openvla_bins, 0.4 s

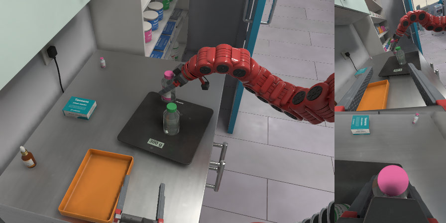R -6 -97 1133, -59 32 74, 43 -65 63, 57. L -58 185 716, 8 -63 77, 96 26 12, 80. Camera 863, 0 -70 -72

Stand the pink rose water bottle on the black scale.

127 149 136 128 127 127 140 128 128 128 128 128 128 255
